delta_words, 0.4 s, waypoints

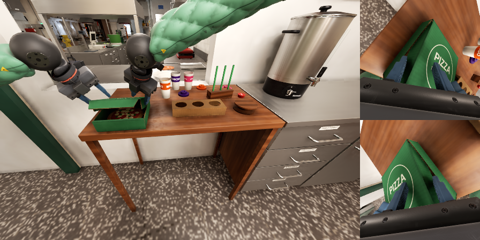R -169 228 470, -30 87 39, 83 44 -33, 54. L -328 227 452, 21 87 45, 75 -44 50, 56. Base. Head 2 36. Camera 334, 0 59 81, 100 0 0

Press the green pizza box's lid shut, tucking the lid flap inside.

R right 7 down 3 near 1 tipaway 2 close 1 L right 1 up 28 away 24 tipnear 2 cw 14 open 8 B500500500
